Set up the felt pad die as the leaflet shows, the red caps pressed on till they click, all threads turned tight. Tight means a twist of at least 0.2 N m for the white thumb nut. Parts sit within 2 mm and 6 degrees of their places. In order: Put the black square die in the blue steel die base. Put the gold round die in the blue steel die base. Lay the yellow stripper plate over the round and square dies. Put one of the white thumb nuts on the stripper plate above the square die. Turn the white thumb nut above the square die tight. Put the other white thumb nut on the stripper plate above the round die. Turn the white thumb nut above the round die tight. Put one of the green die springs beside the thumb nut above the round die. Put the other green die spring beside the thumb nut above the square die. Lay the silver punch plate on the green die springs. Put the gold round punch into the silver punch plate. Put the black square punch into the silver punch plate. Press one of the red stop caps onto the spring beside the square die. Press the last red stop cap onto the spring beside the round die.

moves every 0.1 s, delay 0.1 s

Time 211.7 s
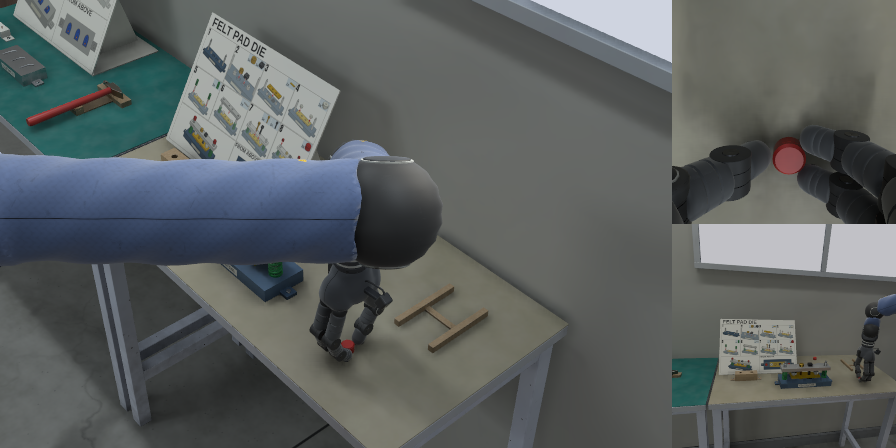C539 R508799542500600501423500436017t500480677i515519678m485520678e511656449

Rt500501500i500498500m500499500
Rt500503498i500497498m500498499
Rt500507496i500495497m500496498
Rt500510496i500493497m500494497
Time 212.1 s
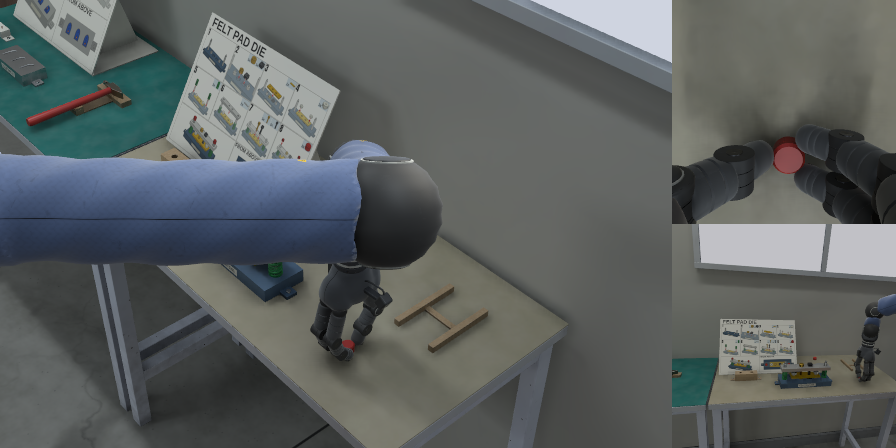C539 R508799542500600501423500436014t500481677i515517678m485518678e511656449

Rm500494498
Rt500508497
hold
hold
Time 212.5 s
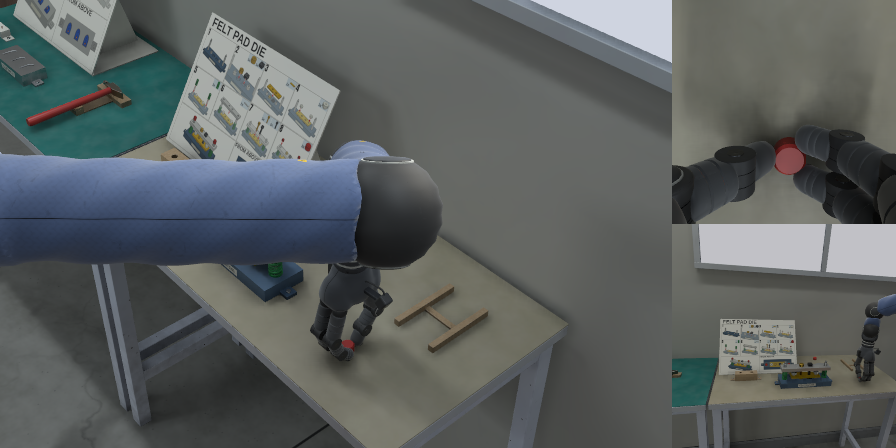C539 R508799542499600501423500436012t500483676i515517678m485518678e511656449

R496484503
R492469508
R483461520
R475463529
